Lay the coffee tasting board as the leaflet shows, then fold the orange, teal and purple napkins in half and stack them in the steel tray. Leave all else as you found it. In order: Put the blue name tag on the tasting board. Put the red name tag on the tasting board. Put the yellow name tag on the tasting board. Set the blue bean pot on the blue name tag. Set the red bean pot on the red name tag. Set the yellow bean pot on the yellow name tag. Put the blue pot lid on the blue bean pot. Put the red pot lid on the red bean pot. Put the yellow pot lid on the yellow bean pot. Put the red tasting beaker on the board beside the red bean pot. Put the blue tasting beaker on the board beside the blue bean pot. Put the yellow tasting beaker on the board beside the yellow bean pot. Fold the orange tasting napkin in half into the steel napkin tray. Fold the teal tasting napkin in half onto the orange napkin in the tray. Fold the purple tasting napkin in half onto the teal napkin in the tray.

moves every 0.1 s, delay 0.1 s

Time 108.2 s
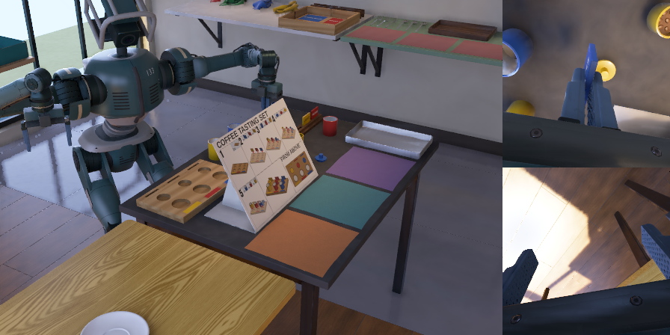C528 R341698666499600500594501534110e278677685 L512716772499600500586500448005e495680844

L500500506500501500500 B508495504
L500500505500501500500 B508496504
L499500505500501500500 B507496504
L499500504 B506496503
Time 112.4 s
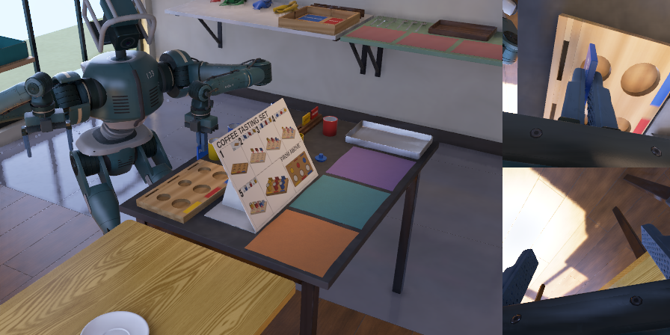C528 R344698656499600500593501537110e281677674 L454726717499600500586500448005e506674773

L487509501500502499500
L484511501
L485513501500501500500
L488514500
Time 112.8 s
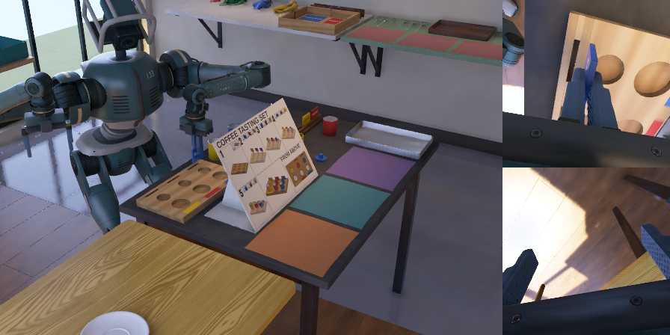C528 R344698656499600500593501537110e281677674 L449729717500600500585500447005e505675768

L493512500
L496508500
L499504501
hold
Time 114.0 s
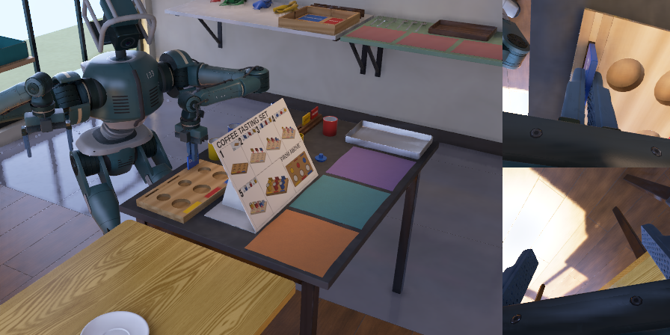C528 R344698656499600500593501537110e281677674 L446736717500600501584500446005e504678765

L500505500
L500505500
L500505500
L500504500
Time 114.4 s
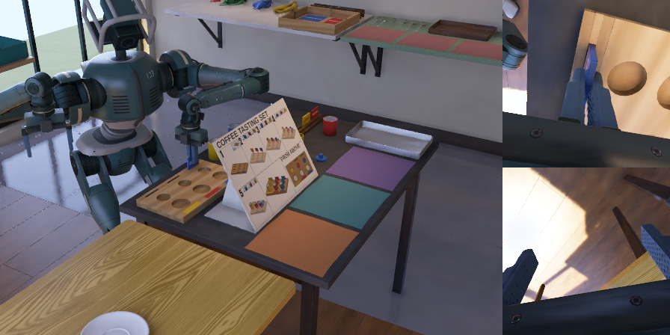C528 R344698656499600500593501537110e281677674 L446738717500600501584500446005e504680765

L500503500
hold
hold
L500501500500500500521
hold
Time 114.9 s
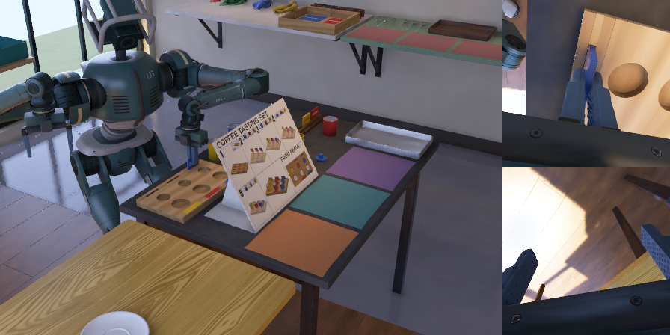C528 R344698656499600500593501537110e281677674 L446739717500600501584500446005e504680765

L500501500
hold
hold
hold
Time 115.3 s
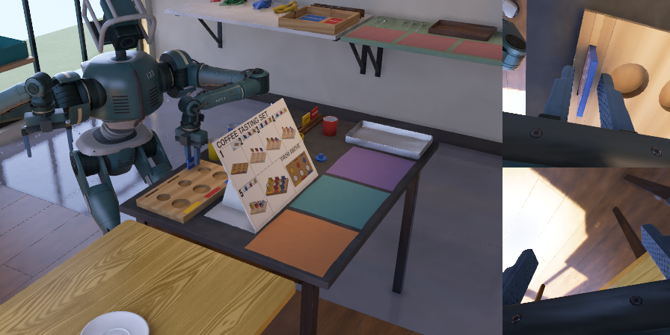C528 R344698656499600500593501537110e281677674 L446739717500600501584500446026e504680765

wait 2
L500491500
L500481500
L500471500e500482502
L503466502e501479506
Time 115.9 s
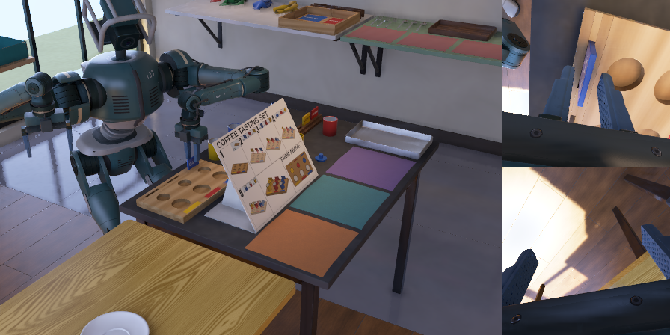C528 R344698656499600500593501537110e281677674 L446734717500600500584500446026e504679765

L515466509
L528472517500500500500
L538483523
L543492526
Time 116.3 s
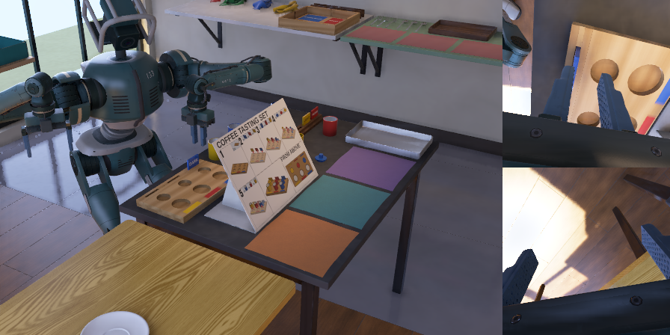C528 R344698656500600500593501537110e281677674 L454721722500600500584500446026e506672773

L544497528
L544498528
L543498529
L542498530
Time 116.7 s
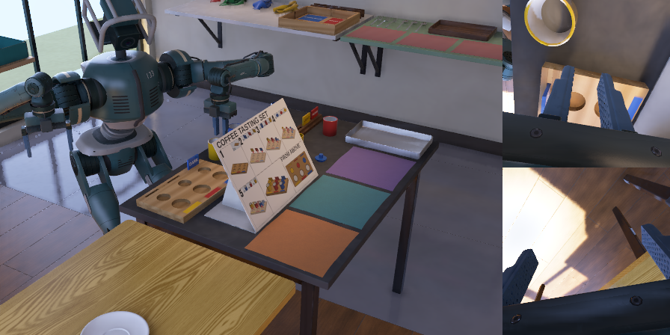C528 R344698656500600500593500537110e281677674 L473719734500600500584500446026e508674797

L541499532500499500500
L541499533
L539500534
L538500535
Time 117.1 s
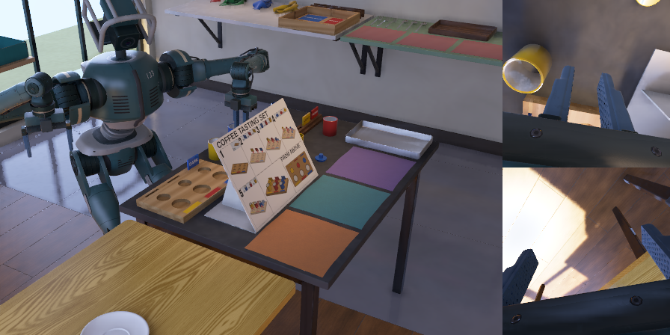C528 R344698656500600500593500537110e281677674 L490719748500600499585500447026e504678819

L537500536
L537500537
L536501537
L536501538
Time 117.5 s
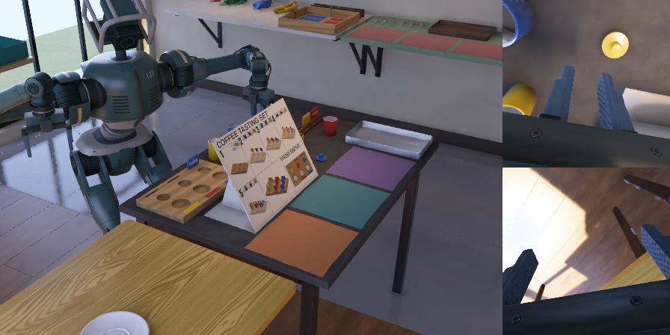C528 R344698656500600500593500537110e281677674 L506719764500600499585500447026e496680835

L536501538
L537501538e485505516
L536501537500500500500e488506512
L536500537
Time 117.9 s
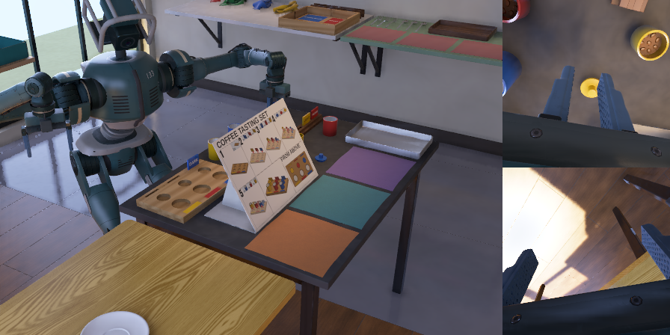C528 R344698656500600500593500537110e281677674 L522719780500600500585500447026e489681845

L536501537
L536501537
L536501538
L536500538501499500500
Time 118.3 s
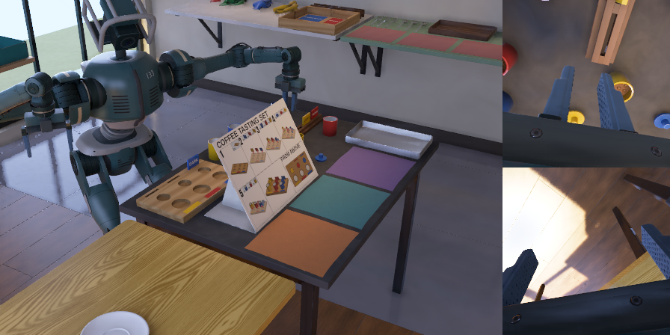C528 R344698656500600500593501537110e281677674 L537719796500600499585500447026e486682848

L536501537
L536502537
L534505537500500499500
L530508536
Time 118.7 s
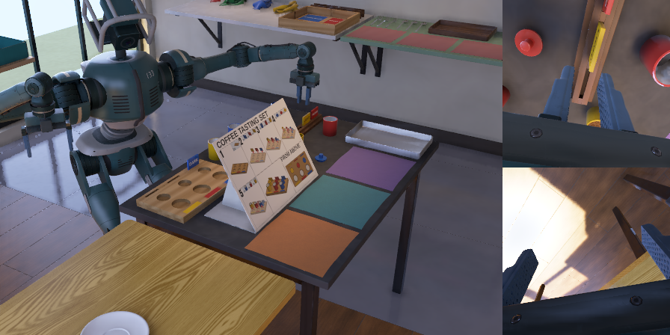C528 R344698656500600500593500537110e281677674 L552720813499600500585501448026e487681847

L525510532
L519511526
L513509517
L508505511
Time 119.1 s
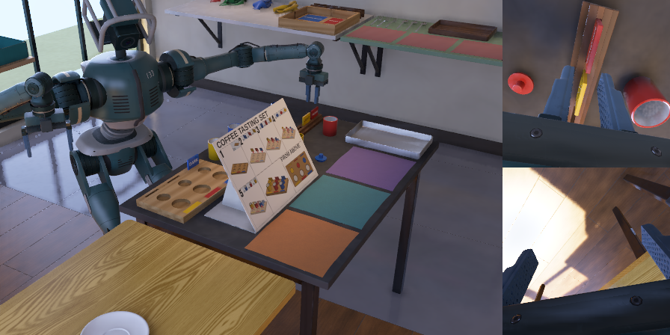C528 R344698656500600500593501537110e281677674 L562724826499600500585500448026e490681844

L504502506
hold
hold
hold
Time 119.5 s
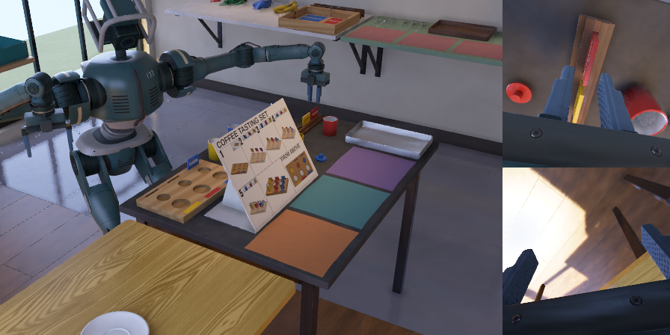C528 R344698656500600500593501537110e281677674 L563725828500600500585500448026e490681844

L501506499
L502512499
L503518500
L503521500
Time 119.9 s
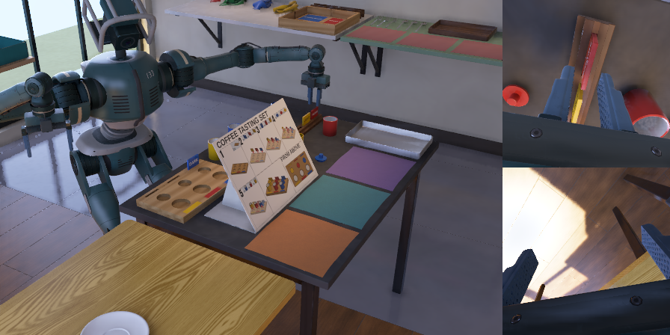C528 R344698656499600500593501537110e281677674 L564729828500600500585500448026e490681844

L502521499
L501519500
L500515500
L500510500
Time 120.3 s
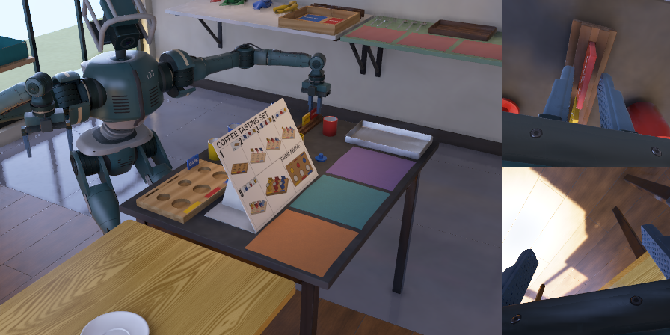C528 R344698656500600500593501537110e281677674 L565737828500600500585500448026e491681843

hold
L500501500
hold
hold
L500500500500499500495
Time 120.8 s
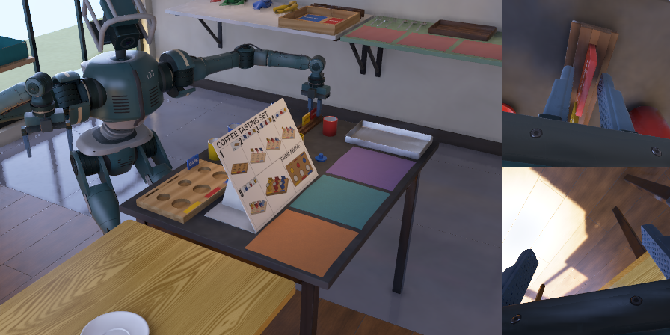C528 R344698656499600500593501537110e281677674 L565739828500600500585500448026e491681843

hold
L500500500500500500500
L500500500500500500495
hold
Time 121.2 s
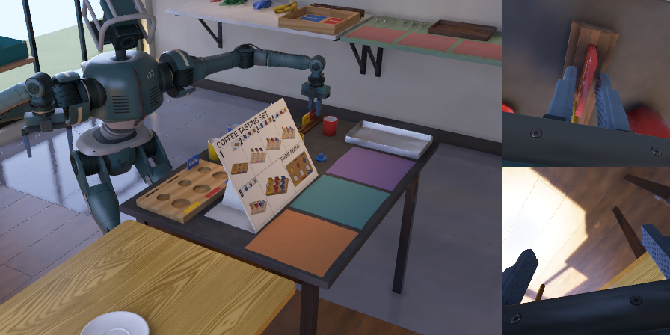C528 R344698656499600500593501537110e281677674 L565739828500600500586500448017e491681843

L500500500500500500495
hold
L500500500500500500497
hold
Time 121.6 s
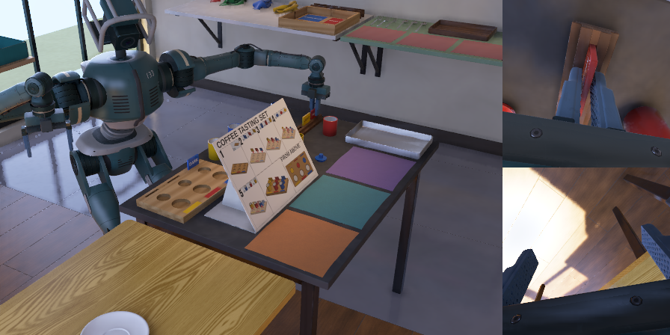C528 R344698656499600500593501537110e281677674 L565739828500600500586500448007e491681843

L500500500500500500497
hold
hold
L500500500500500500505
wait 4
L500491500
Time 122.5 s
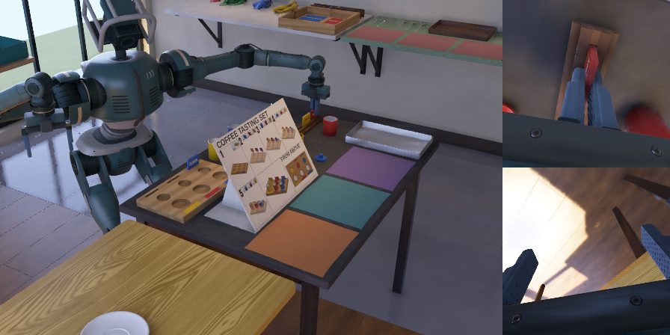C528 R344698656499600500593501537110e281677674 L565739828500600500586500448005e491681843

L500482500
L500472500e501503499
L499466498
L493463492
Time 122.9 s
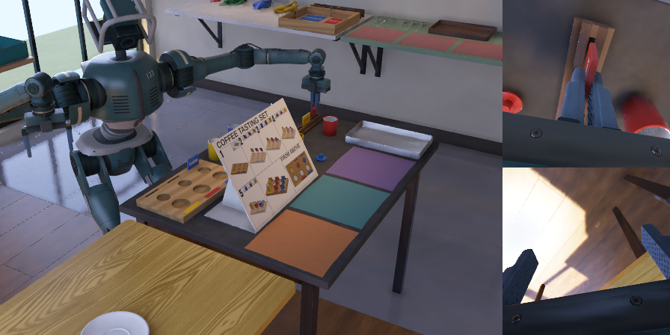C528 R344698656500600500593501537110e281677674 L565732828500600500586500448005e491681843

L485465483
L476477474
L470491466
L466499463
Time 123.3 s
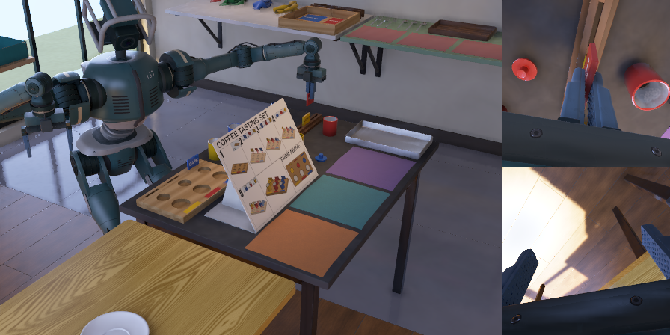C528 R344698656499600500593501537110e281677674 L557718819501600500586500448005e489681845

L466501463
L465501462499501501500e495504504
L466501462e498504502
L466501462e501501499
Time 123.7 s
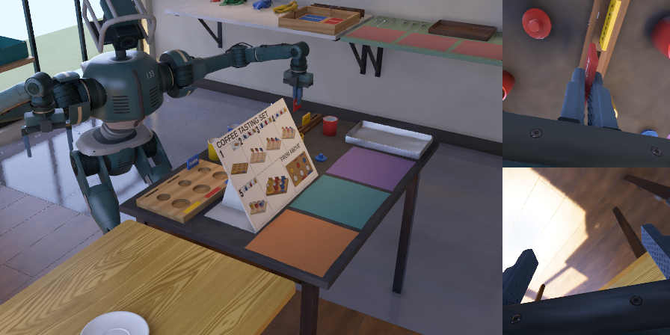C528 R344698656499600500593501537110e281677674 L543718803501600500585499448005e485682849

L465501462500500501500e503500497
L465501461
L466501461
L466500462
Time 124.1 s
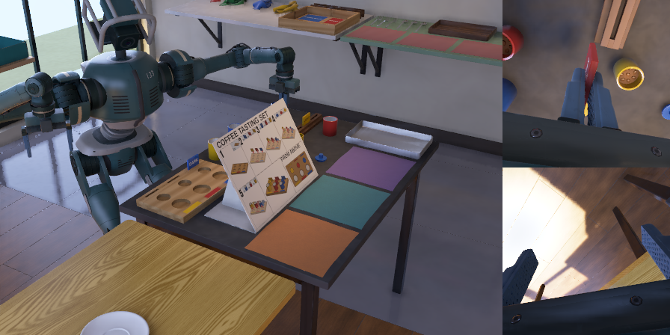C528 R344698656499600500593501537110e281677674 L528718787501600500585500448005e486683848

L466500462
L466500462
L466501462
L466500462500501500500
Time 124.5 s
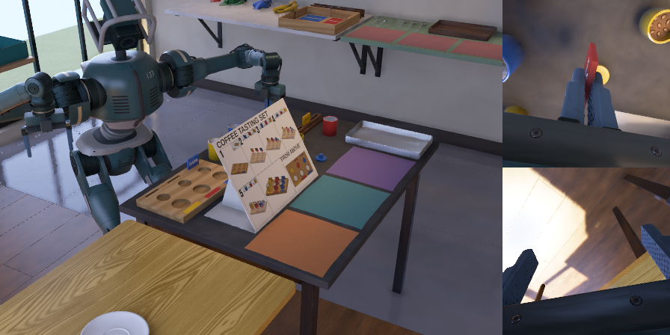C528 R344698656499600500593501537110e281677674 L513718771500600500585500448005e491681842

L466500463
L466500463
L465501463e517493465
L465501464e516490463
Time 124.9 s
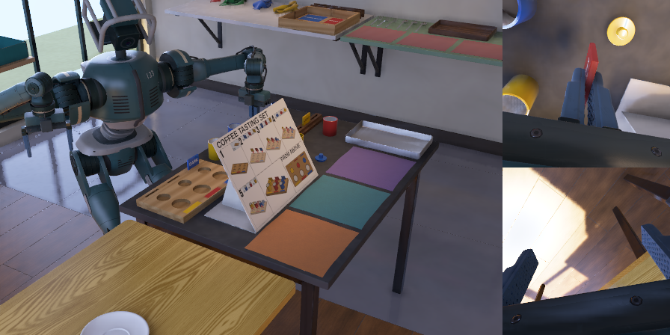C528 R344698656499600500593501537110e281677674 L499718755501600500585500447005e499679830

L465500465e515491460
L464500465
L463501465
L463502466
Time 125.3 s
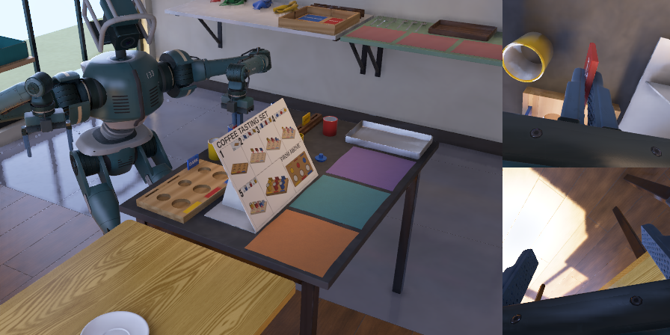C528 R344698656499600500593501537110e281677674 L483718740500600501585500447005e506676813

L463502466
L463501467e500490449
L462501467499501500500
L462501467
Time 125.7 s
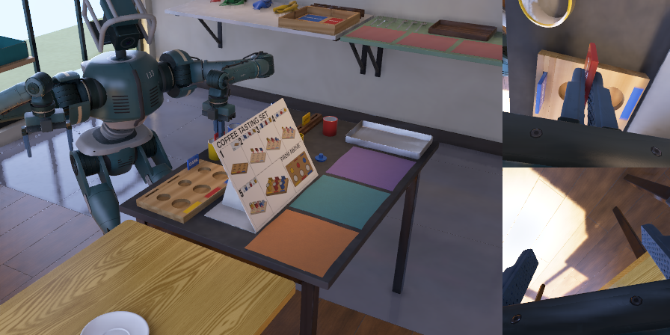C528 R344698656499600500593501537110e281677674 L469719727500600501585500447005e508673791

L462502466
L462502466
L463502467
L463501467
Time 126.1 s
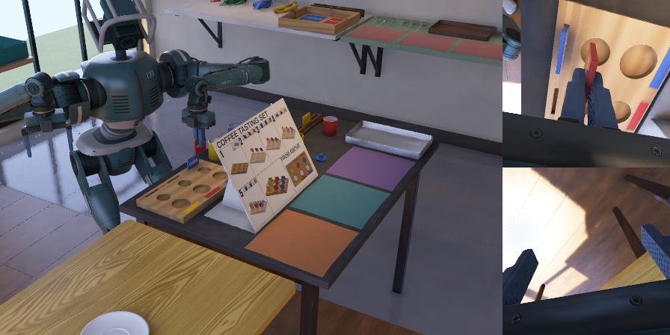C528 R344698656499600500593501537110e281677674 L453720713500600500584500446005e504671768

L463503467e475495456
L465510470
L470518474
L480525484
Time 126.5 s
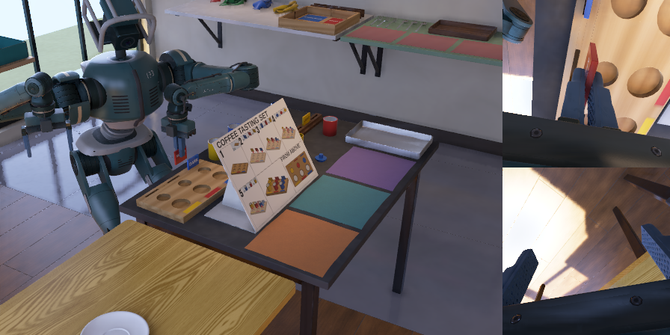C528 R344698656499600500593501537110e281677674 L437722699500600500584500446005e494670749

L490527492
L496523497
L497516499
hold
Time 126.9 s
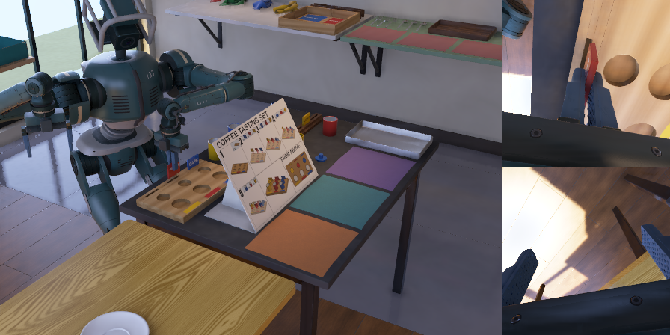C528 R344698656499600500593501537110e281677674 L431733694500600500584500446005e490675742

L500502500
hold
hold
L500501500500500499500
L499503500
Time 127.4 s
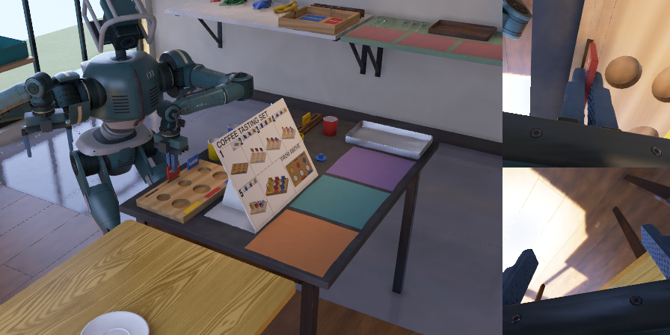C528 R344698656500600500593500537110e281677674 L431734694500600500584500446005e489676742

L499504499
L499505499
L499505500
L500506500
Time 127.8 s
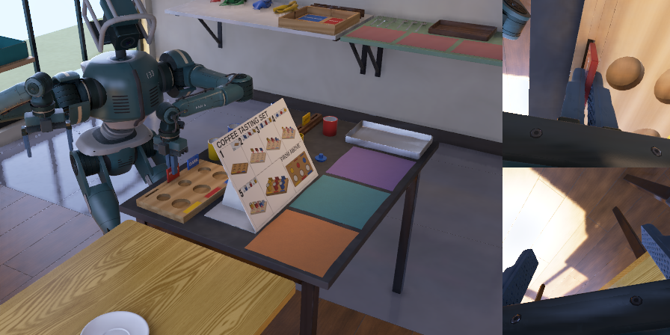C528 R344698656500600500593500537110e281677674 L430736694501600500584499446005e489677741

L500507500
L501507500
L501506500
L501506500
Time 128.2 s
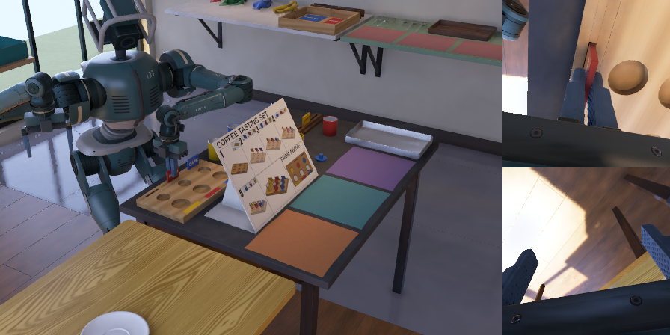C528 R344698656500600500593500537110e281677674 L430738694500600500584500446005e489679741

L500505500
L500505500
hold
hold
L500503499501500500521
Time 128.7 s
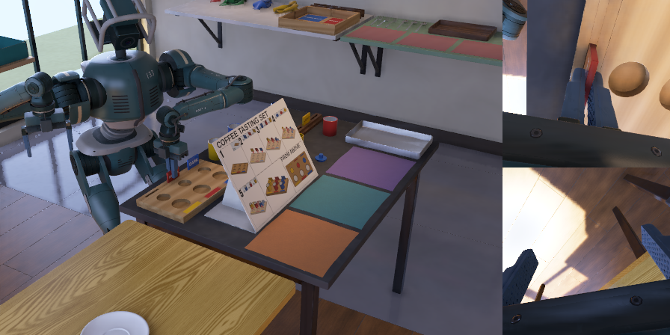C528 R344698656500600500593500537110e281677674 L430739694500600499584499446005e489679741

L500502499
L500501500
hold
L500499500
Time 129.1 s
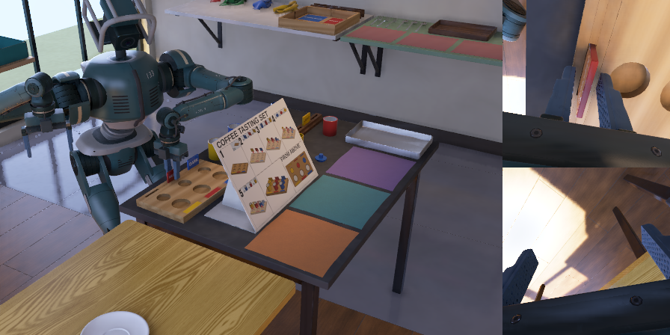C528 R344698656500600500593500537110e281677674 L430740694500600500584500446026e489680741

hold
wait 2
L500491500
L500481500e499487500
L501471500e500480502
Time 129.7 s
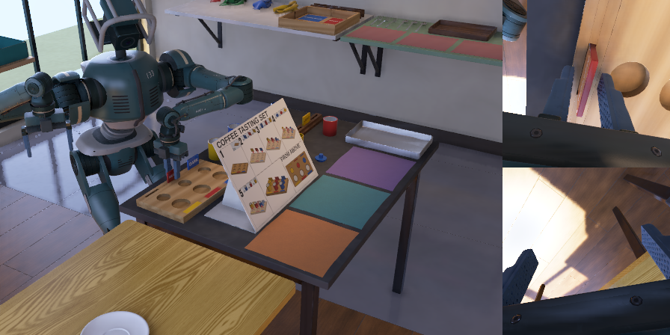C528 R344698656500600500593500537110e281677674 L430739694500600500584500446026e489679741

L503466503e502481505
L514468512
L526475522
L535486529
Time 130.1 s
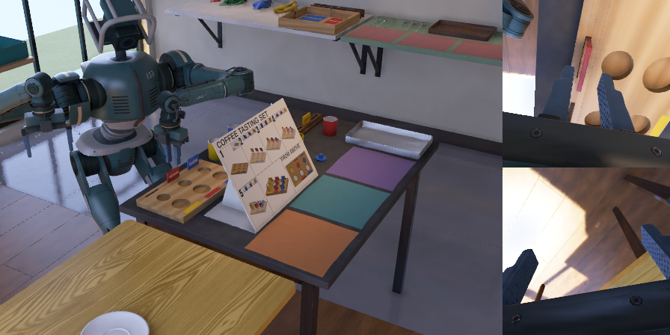C528 R344698656500600500593500537110e281677674 L433725696501600500584500446026e491671744

L538495532
L539499534
L540499534e523503551
L540499534e519502553
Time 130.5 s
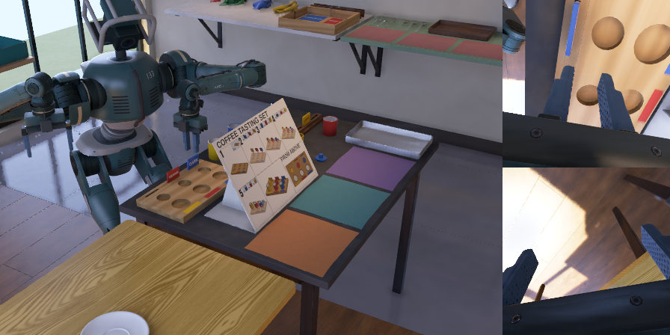C528 R344698656500600500593500537110e281677674 L448722709500600500584499446026e502671762

L540500533500499500500e514503554
L540500533
L540499534
L539499534501500500500
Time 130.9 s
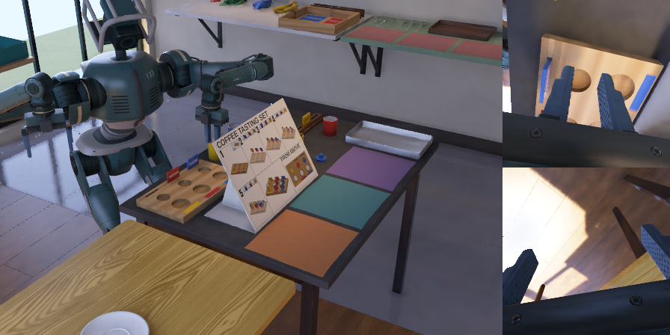C528 R344698656500600500593500537110e281677674 L464721722500600499585499447026e508673786

L539500534
L538500535
L538500536
L538500535
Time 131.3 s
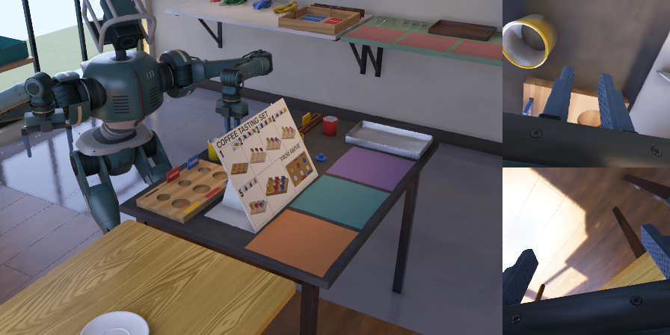C528 R344698656500600500593500537110e281677674 L483721738500600499585500447026e507676809

L538500536
L537500536
L536500537500499500500
L536500537
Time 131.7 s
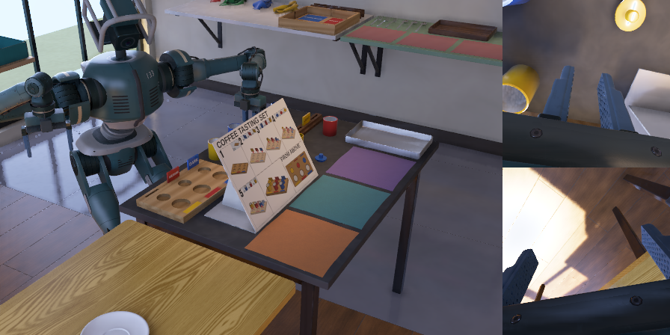C528 R344698656500600500593500537110e281677674 L499721754500600499585499447026e500679828

L536501537
L536501537501500500500
L537501538
L536500537e487505516
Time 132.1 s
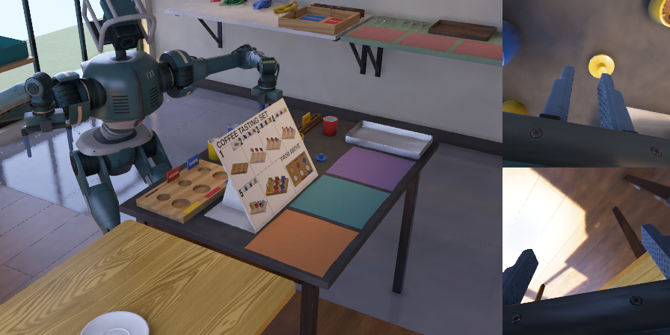C528 R344698656500600500593500537110e281677674 L512721768500600499585500447026e493681841

L536500537e488505513
L536501537e490503510
L536501537e493502507
L536501537
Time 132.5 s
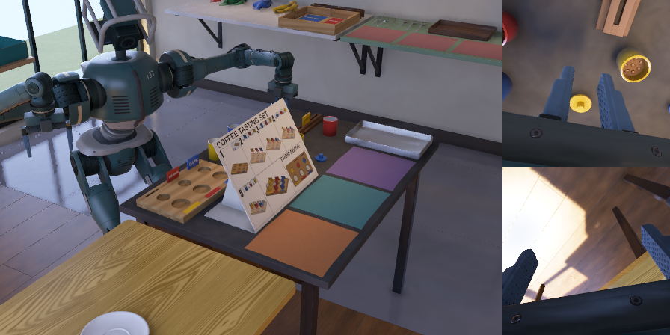C528 R344698656500600500593500537110e281677674 L530721786500600500585500447026e488682847

L536500537
L536501537500499500500
L535504536
L530516529
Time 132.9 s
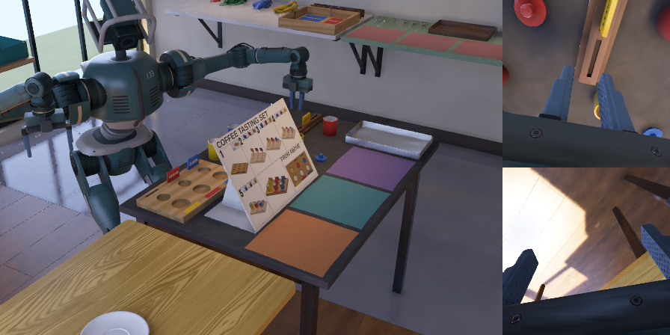C528 R344698656500600500593500537110e281677674 L545722802499600500585500448026e487682847

L522528521
L512534511
L504531503
L501524500500500499500
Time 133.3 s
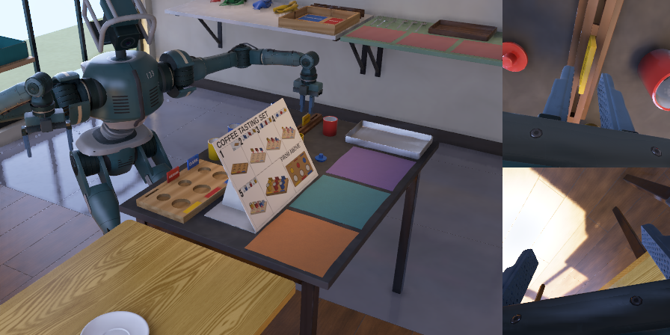C528 R344698656500600500593500537110e281677674 L555732812499600500585501448026e488682846

L500516500
L500508499
hold
hold
